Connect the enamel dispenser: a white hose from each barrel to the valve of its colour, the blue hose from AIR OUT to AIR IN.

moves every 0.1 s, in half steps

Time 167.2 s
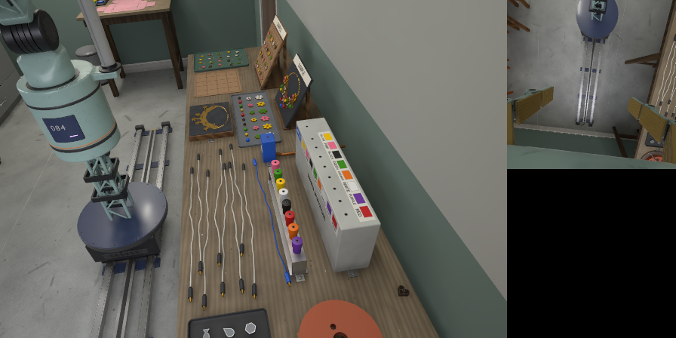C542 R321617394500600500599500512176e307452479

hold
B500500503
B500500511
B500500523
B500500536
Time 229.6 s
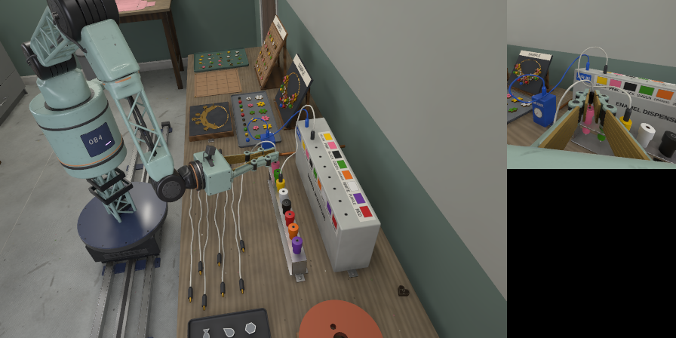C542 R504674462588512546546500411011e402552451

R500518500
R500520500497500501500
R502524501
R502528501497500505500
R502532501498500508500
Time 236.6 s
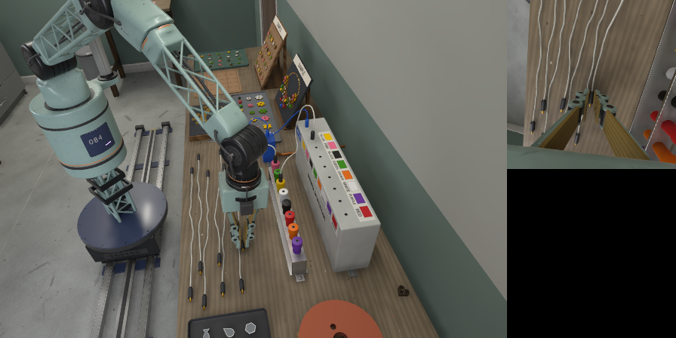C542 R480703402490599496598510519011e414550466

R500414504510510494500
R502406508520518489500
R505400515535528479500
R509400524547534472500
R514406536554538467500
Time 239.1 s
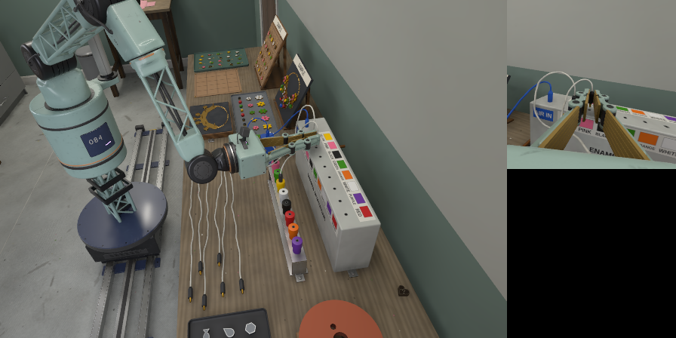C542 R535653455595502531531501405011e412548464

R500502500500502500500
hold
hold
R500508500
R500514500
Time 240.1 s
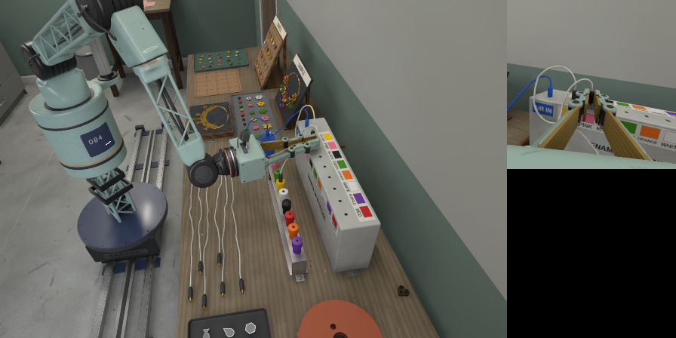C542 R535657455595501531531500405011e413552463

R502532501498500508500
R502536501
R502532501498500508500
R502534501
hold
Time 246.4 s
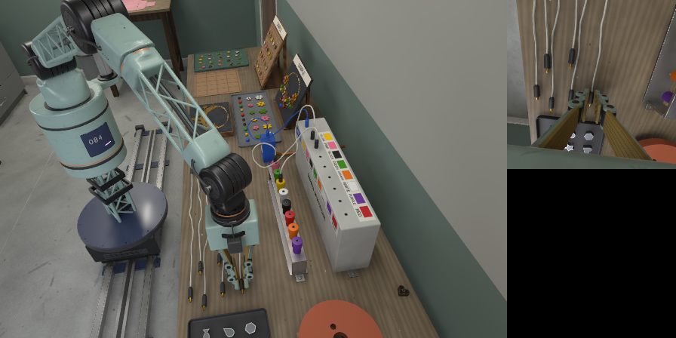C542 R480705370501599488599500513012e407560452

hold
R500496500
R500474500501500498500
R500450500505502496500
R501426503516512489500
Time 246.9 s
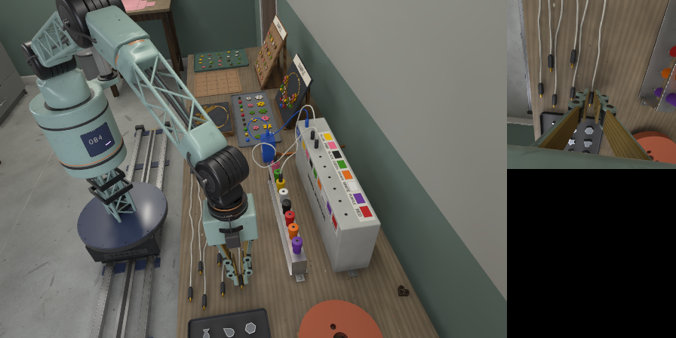C542 R480698371503599490599498511011e406556452

R501418505532524481500
R503418511546532473500
R506428522554534467500
R511442532555536465500
R515446541556538463500
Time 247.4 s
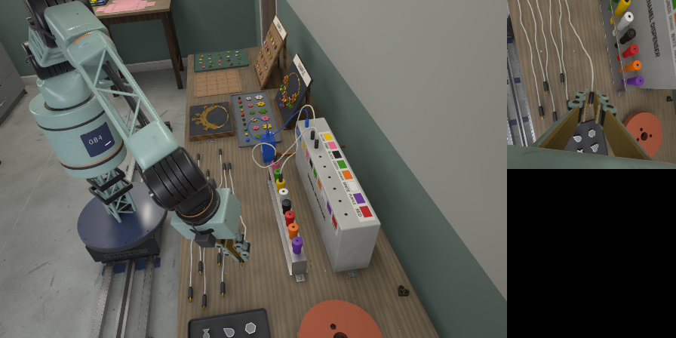C542 R482679376528594522595477477011e393552443

R519456551556538463500
R520464556556538463500
R523470560555538462500
R524476563555538462500
R523478567556538463500
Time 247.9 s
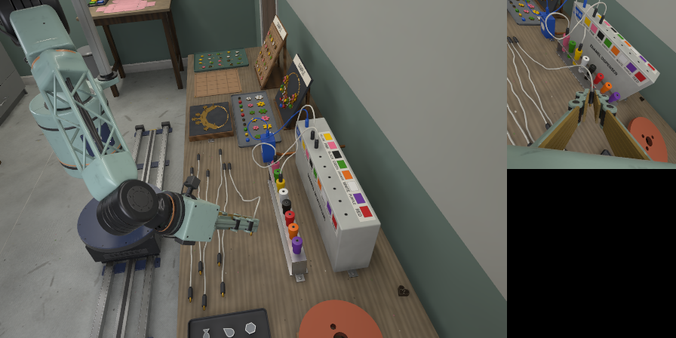C542 R488671392565564542570472435011e381548437

R526482566555538465500
R531486567555536465500
R538492566553536464500
R546500564550534467500
R551508563546532469500
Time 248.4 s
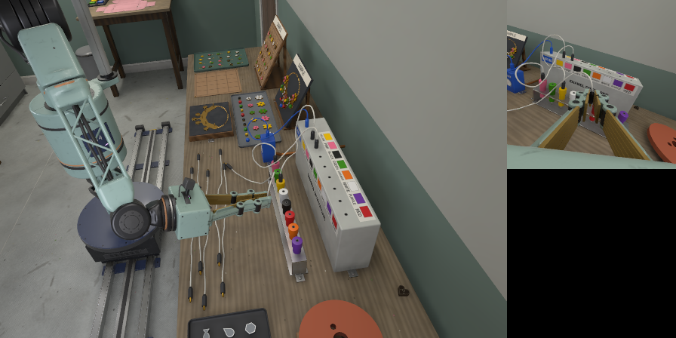C542 R497668409591523535538492408011e381551435

R556516551531522479500
R554522539516510489500
R546522525507502495500
R535518516
R518510508500502500500
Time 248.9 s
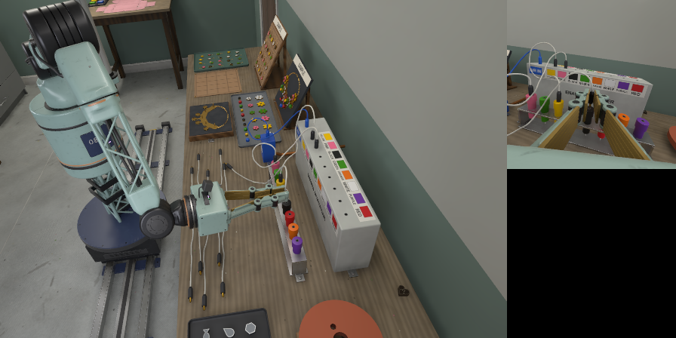C542 R509673416594512531531500405011e392561438

R507504504
hold
hold
hold
hold
R500504500
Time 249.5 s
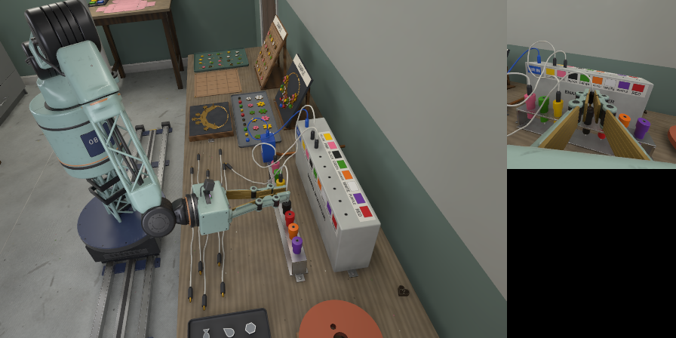C542 R509673417595512530530500405011e393561439

R500510500501500498500
R500514500
R500516500502500501500
R500518500
R500522500500500504500
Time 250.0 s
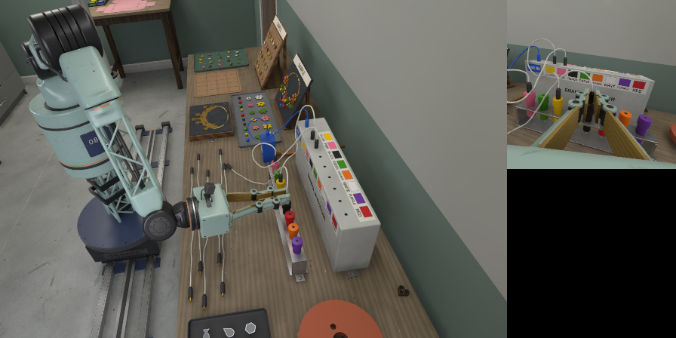C542 R510676417595512530530501405011e394564438

R500526500
R500530500499500506500
R500532500498500508500
R502530501
R502532501
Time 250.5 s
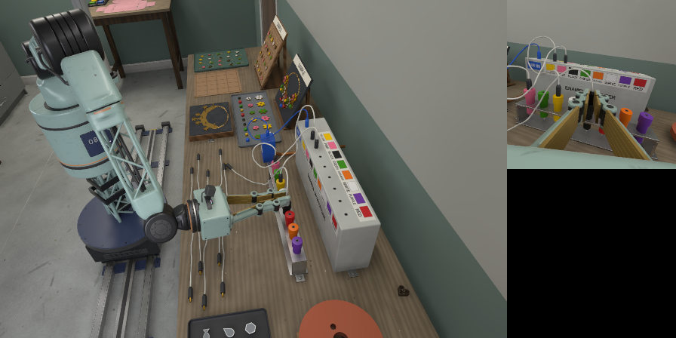C542 R510678417595512530530500405011e394566437

hold
hold
R502520501499500506500
R500510500500502504500
R500502500501502503500
R500498500502500501500
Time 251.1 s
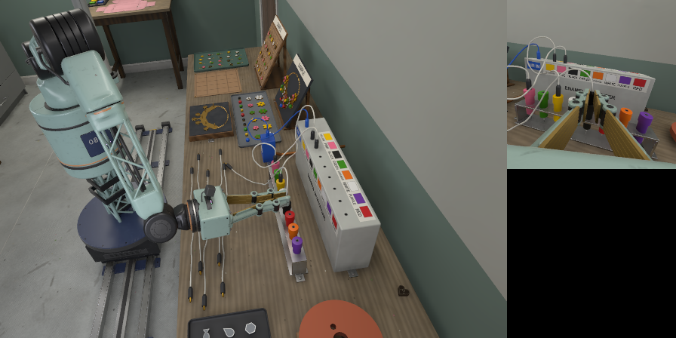C542 R509678417595511529530500404011e394565437

R500496500
hold
R500496500
hold
R500496500500500500515
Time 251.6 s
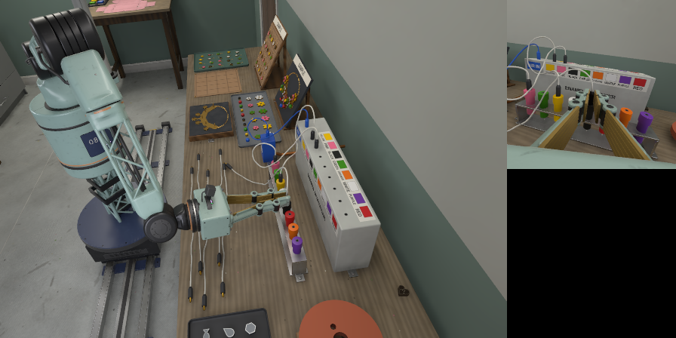C542 R510678417595512530530501405011e394565437

hold
hold
hold
R496500500
R476494493
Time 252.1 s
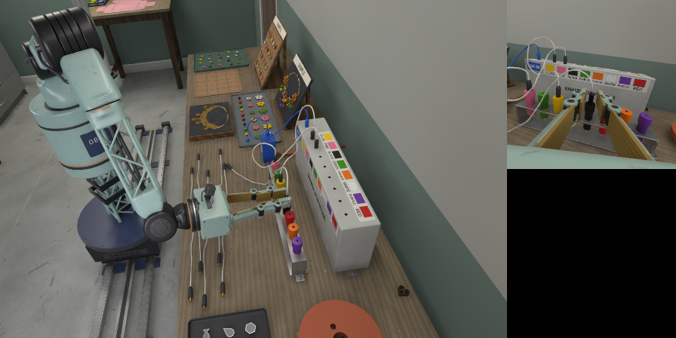C542 R509677417595512530530501405026e394564437

R452484483498498499500
R429468475486492501500
R422456475471482502500
R434450487452466502500
R451458504437454500497
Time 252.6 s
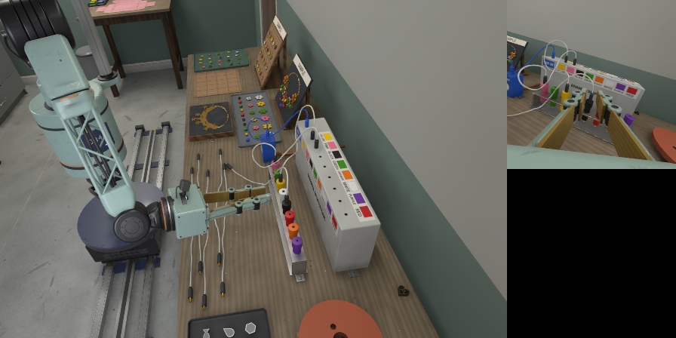C542 R493668412591518537540482410026e382553434

R468474523429448498500
R473490538430444494500
R483504545432442493500
R486508547434440489500
R487510550436438486500
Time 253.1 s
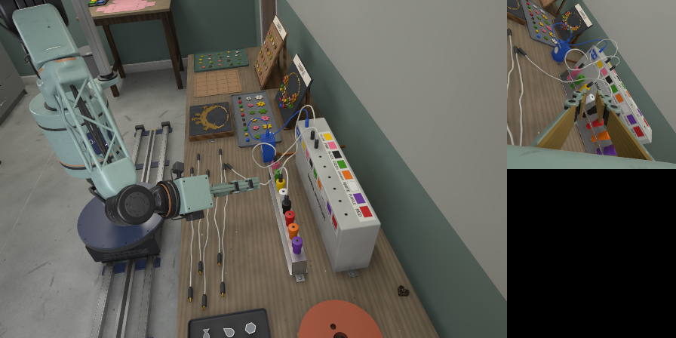C542 R487665421570543557569437464024e382544440

R488514548438434482500
R490514550441432482500
R490512550444430481497
R491512551448428479500
R491514551449426477496
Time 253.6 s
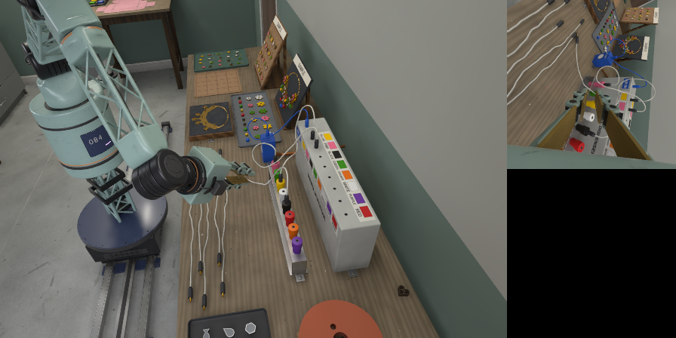C542 R484669434543564563553425540020e390538450

R489514551451426476500
R489512551454424475500
R489514551458422477500
R491514551459420478500
R490512552460418477500
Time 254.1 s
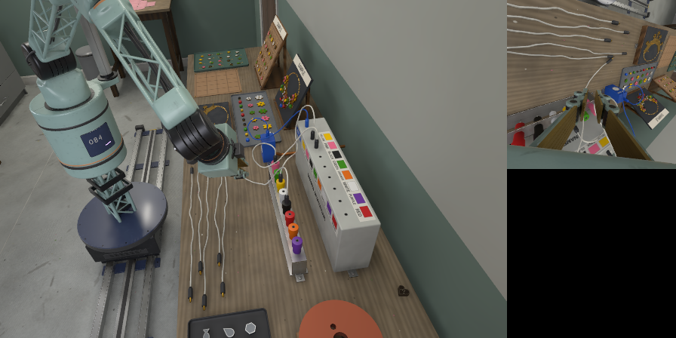C542 R481672447519581555491446584019e398530464

R488514553463416476500
R488512553467414478500
R489512551468414479500
R489514551470412480500
R486514552472412481500
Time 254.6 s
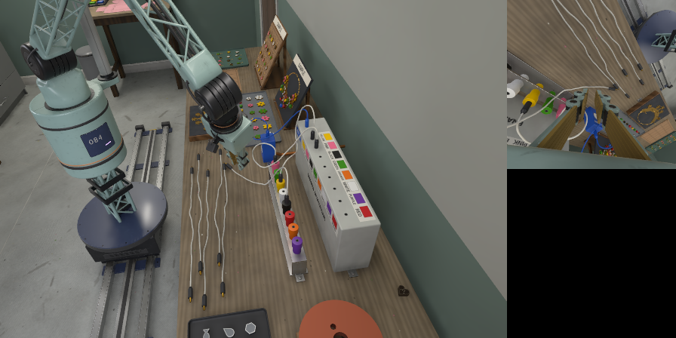C542 R478676460503593537423479560019e404520482

R486514552473412482500
R486514552475412483500
R487518550476410486500
R485522549478408487500
R486530547479408488500
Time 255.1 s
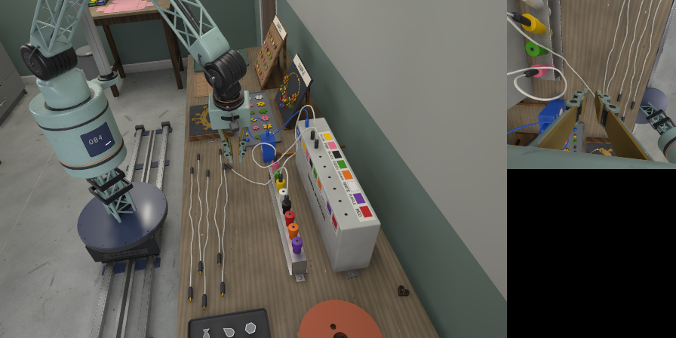C542 R474681473497599515401500485019e406511500

R485538545479412488500
R489554542482426492500
R489560535487446495500
R492556521494470499500
R495544509
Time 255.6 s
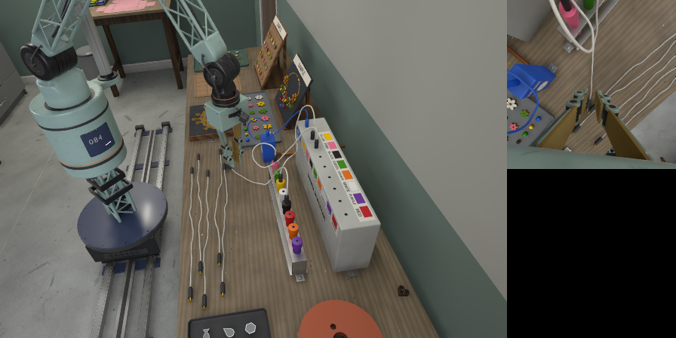C542 R471694483500600500426500433019e411511509

R499526502500500500500
R500512500
hold
R500500500
hold
hold
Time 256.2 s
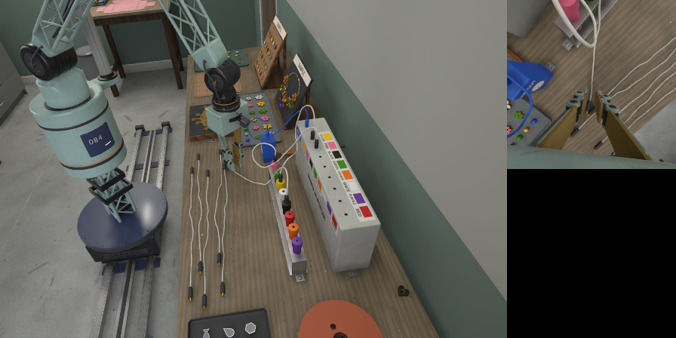C542 R471698483500600500426500433019e413513509

R500516500
R500530500
R500536500
R500528500
R500516500
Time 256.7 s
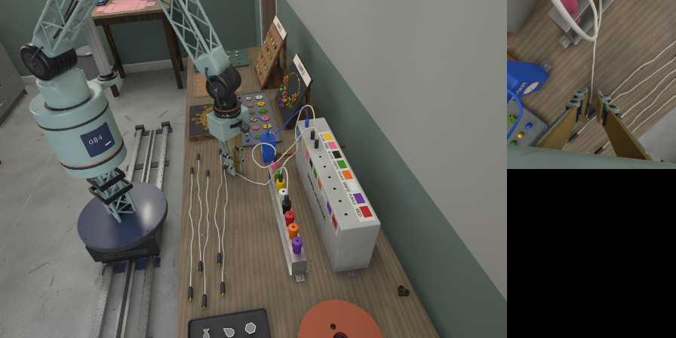C542 R471704483500600500426500433019e416518507

R500510500
R500504500
hold
R500500500500500500481
hold
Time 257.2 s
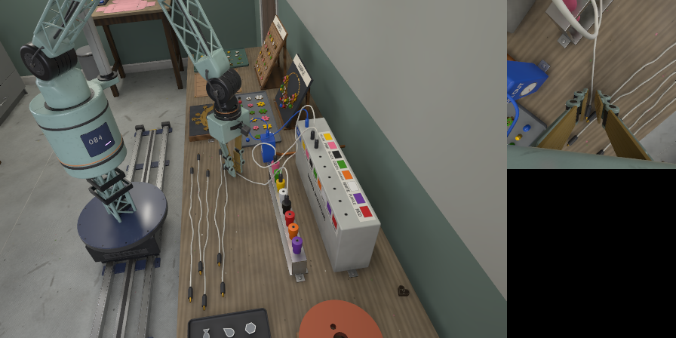C542 R471705483500600500426500433019e417518507

hold
hold
hold
hold
hold
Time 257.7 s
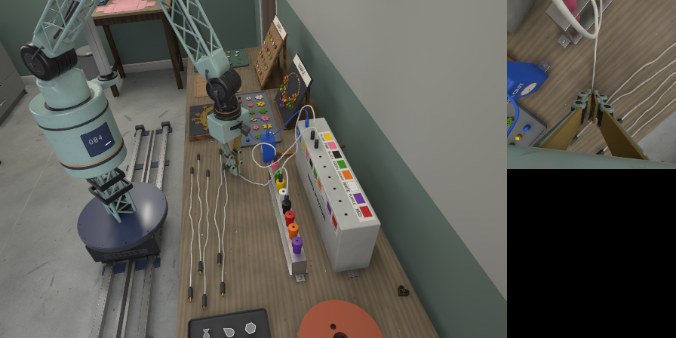C542 R471705483500600500426500433002e417518507

hold
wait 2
R497480505500502500500
R494458510500506500500
R493436524500512500500
R497436533502518501500
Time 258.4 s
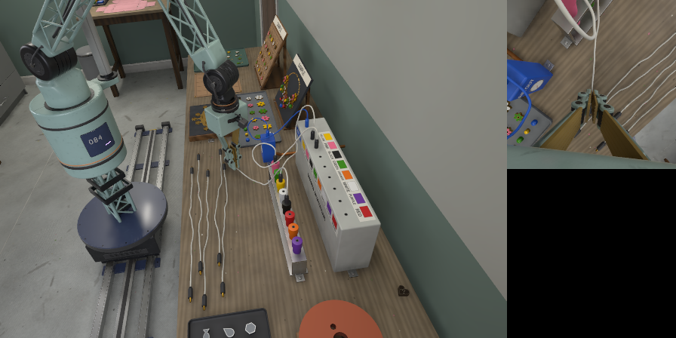C542 R470698486501600500423501436002e413512510

R509470536501522503500
R522516527501522503500
R526550499502520501500
R521550473503516499500
R518540462502510497500
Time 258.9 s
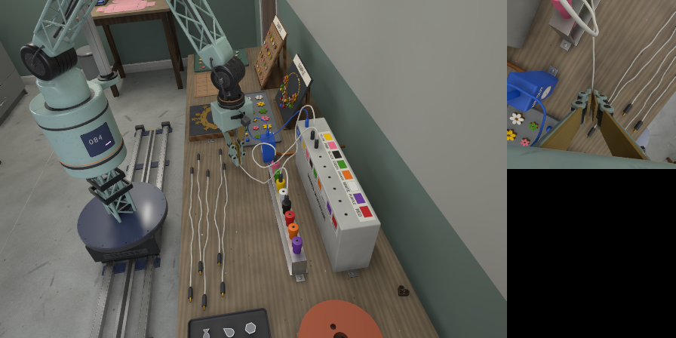C542 R474700488499600500413499451002e416516512

R514530469499506497524
R507516481
hold
hold
hold
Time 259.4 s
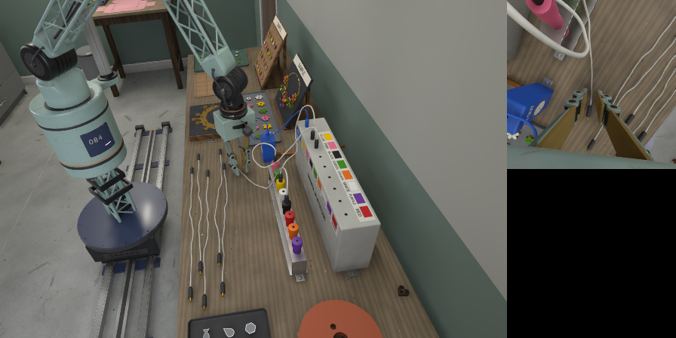C542 R476704484500600500412500453027e418520508

hold
R500498500
R501484503503504502500
R499470506507508504500
R494462515511510504500
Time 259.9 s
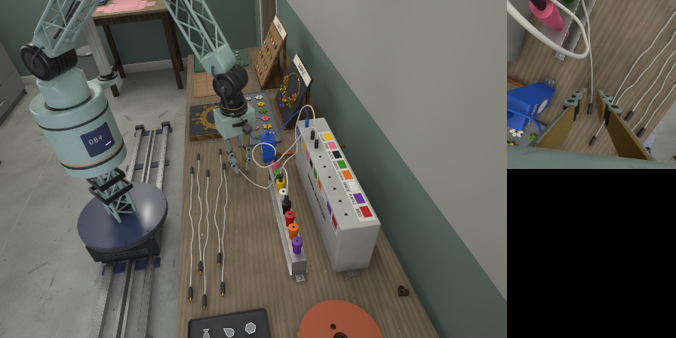C542 R476701485499600502410500456027e417518508

R488468525515510506500
R488480528513508505500
R490490524510508506500
R493498517
R496500507
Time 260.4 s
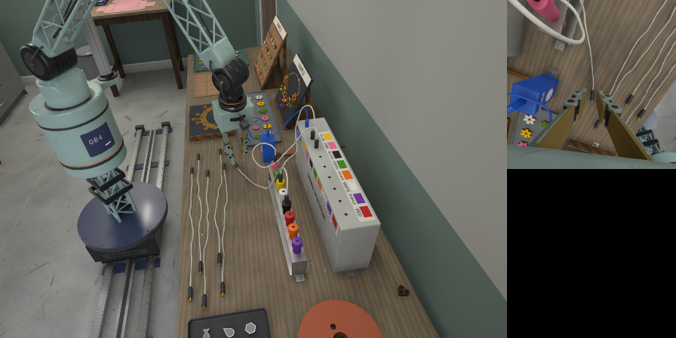C542 R473696491495599511407500462027e415516508

hold
hold
hold
hold
R496512502500496500500
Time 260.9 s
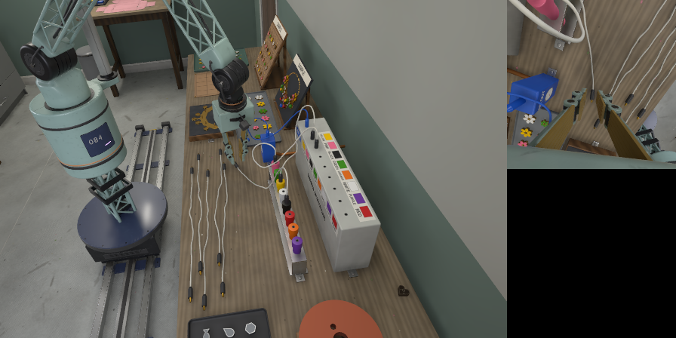C542 R473696491495599511407500462027e415516508

R493526505500494500500
R494534506500494500500
R495530504501494498500
R495524504
R496520502
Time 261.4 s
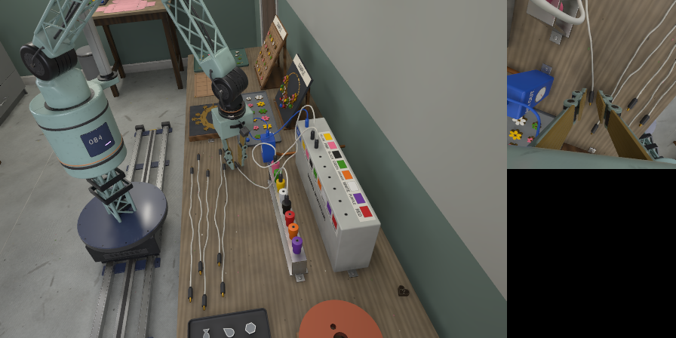C542 R472704492495599512409501458027e418520507

R499510502
R500504500500500500473
hold
hold
hold
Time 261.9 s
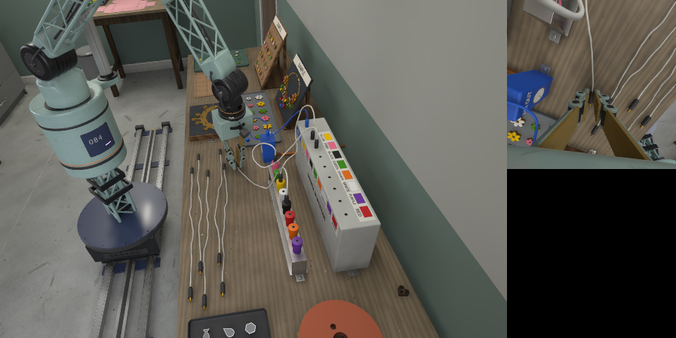C542 R472705492495599512409501458012e419521507

hold
hold
R500496500
R500474500500502500500
R501446498501508503500
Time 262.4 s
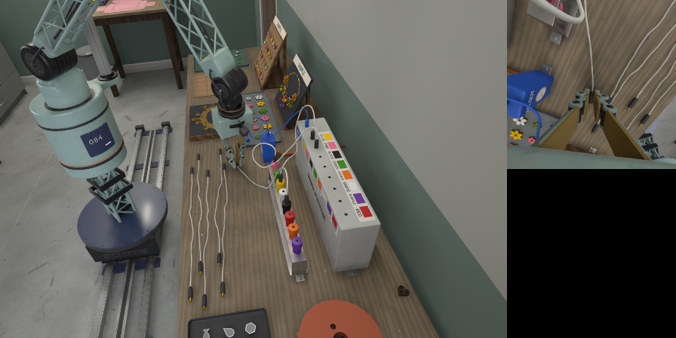C542 R472701492495599512409501459011e418519507

R504420493504528505500
R506410485509552508500
R509416477516574512500
R513428470520586514500
R516442465523592516500
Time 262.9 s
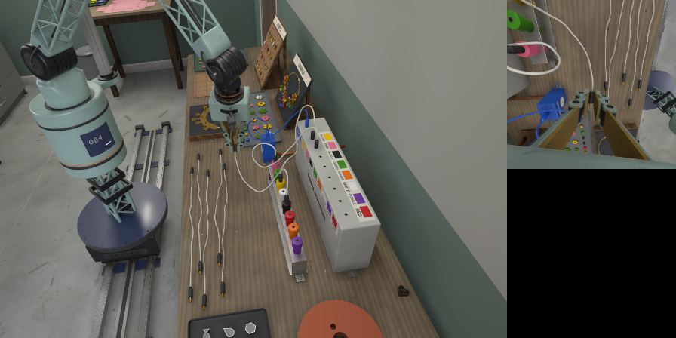C542 R474680487497597524401493515011e408510504

R516446461525592517500
R518452453524590519500
R520458449526588520500
R522462446529588522500
R523466441532588521500
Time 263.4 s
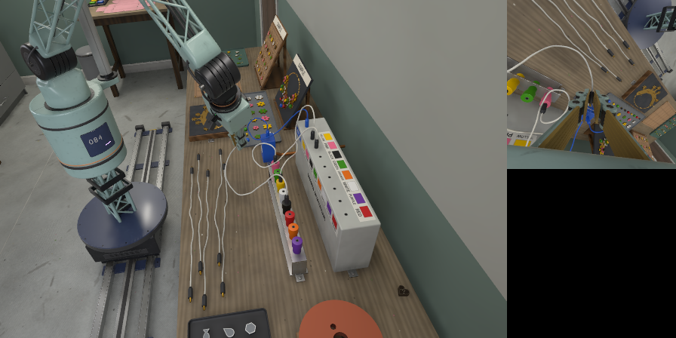C542 R479668474507590543445468577011e402512490

R524468440533588522500
R523468441535586523500
R524468442537584524500
R524468442539582525500
R524468442541578524500
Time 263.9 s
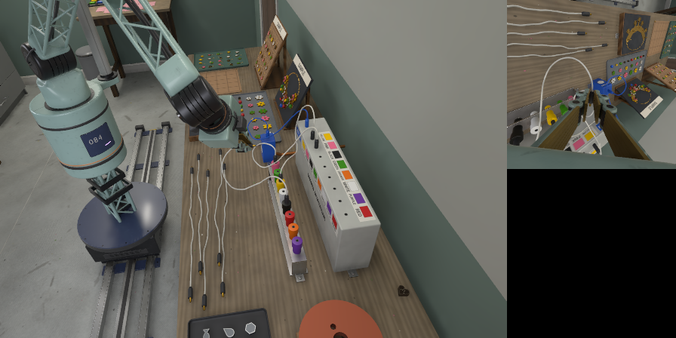C542 R485659460525578557518438576011e396519474

R526470443546578525500
R530472446549576524500
R535472449551574523500
R542474453555570525500
R547476456559568523500
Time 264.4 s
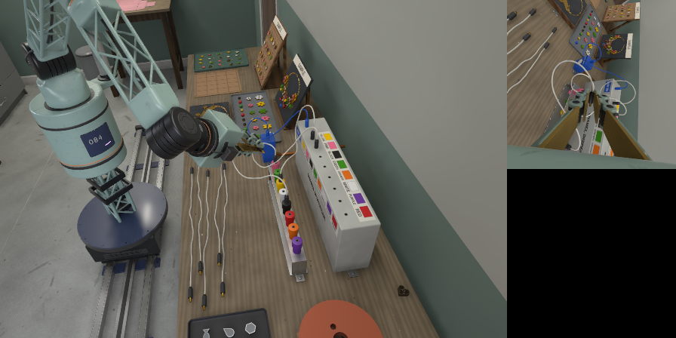C542 R494652446548560564568428515011e391526461

R553478461561566522500
R558482469563564519500
R563486476566560518500
R566492483569558517500
R568494487571554514500
